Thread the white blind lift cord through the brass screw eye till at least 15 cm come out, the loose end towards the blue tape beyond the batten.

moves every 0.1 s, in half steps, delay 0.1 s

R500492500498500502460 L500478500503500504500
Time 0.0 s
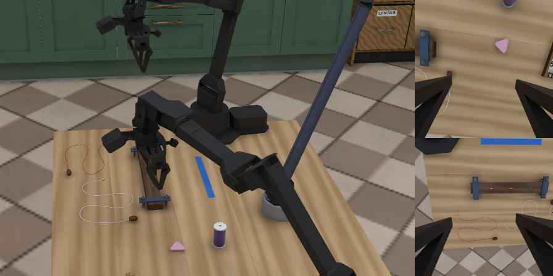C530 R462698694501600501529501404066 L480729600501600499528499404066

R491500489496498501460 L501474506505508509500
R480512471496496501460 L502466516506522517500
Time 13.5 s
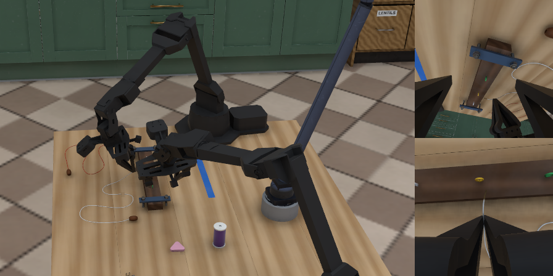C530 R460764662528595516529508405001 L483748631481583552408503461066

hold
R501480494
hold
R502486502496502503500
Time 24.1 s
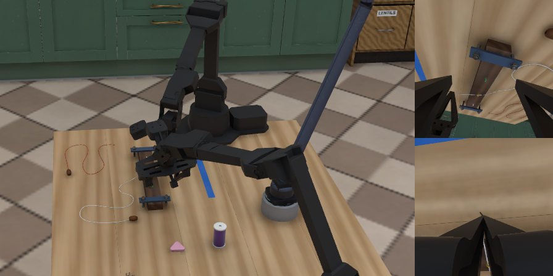C530 R487763668495600508525509404000 L483748631481583552408503461066

R608506519
R603518518498498500500
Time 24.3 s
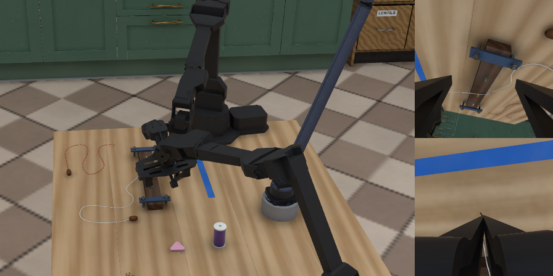C530 R495763669494600507525508404000 L483748631481583552408503461066

R590528518500498500500
R573530514
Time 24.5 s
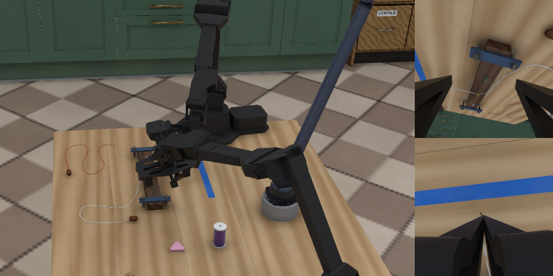C530 R504765671494600507526509404000 L483748631481583552408503461066

R553528511
R533520507500500500500
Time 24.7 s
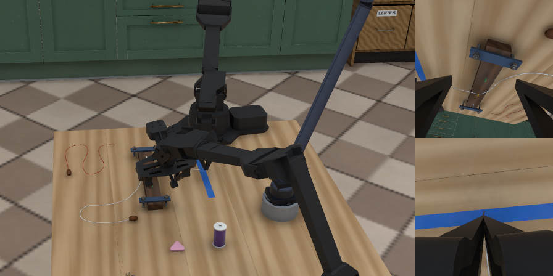C530 R510767673494600507526509404000 L483748631481583552408503461066

hold
hold
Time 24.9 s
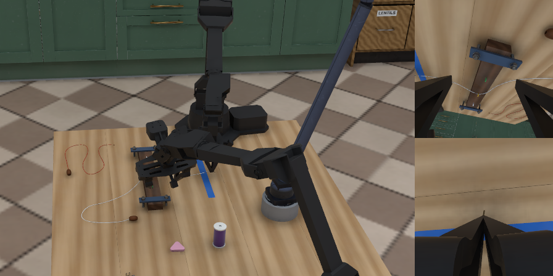C530 R513769673494600508526509404000 L483748631481583552408503461066

hold
hold
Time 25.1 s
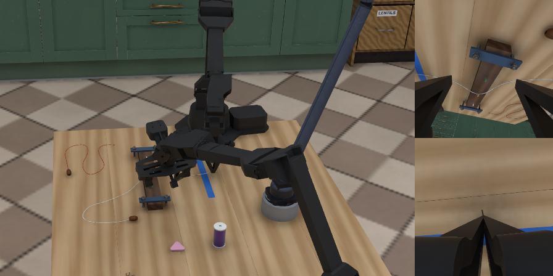C530 R514770674494600508526509404000 L483748631481583552408503461066

hold
R502500498500500500520
hold
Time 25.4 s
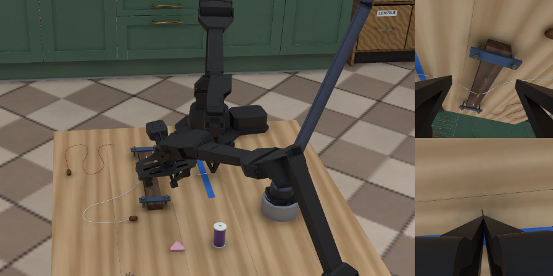C530 R514770674494600508526509404000 L483748631481583552408503461066

hold
hold
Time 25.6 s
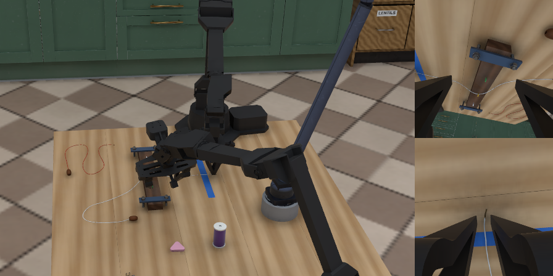C530 R514770674494599508526510404019 L483748631481583552408503461066

R501494496498500500520 L496476499503500504500
R501466492496500499500 L500452484505500509500
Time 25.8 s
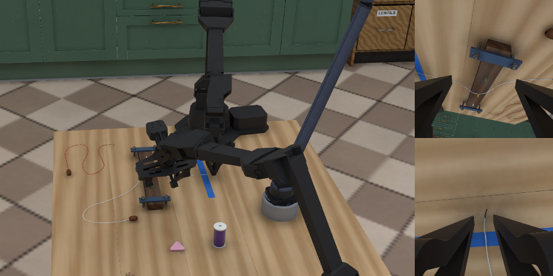C530 R514770674494599508526510404024 L483748631481583552408503461066

R500430488492498499500 L507424465504500513500
R500392484 L515390446506500513500
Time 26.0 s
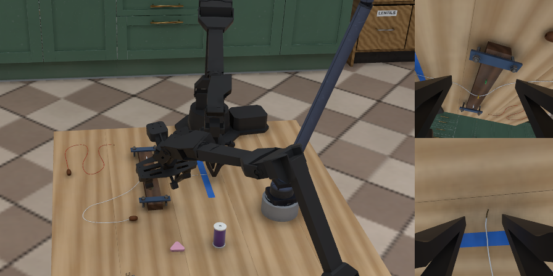C530 R514769674494599509526511404040 L483749630481584551408503462066

R498370486 L523370436509498509500
R499374492 L525382437
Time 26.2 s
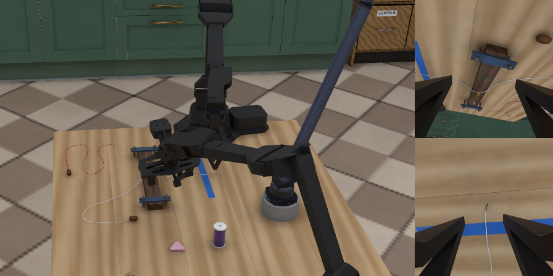C530 R514761673494600508527509404040 L485743626479583552408501462066

R499390496 L523404447
R501420494 L517428464
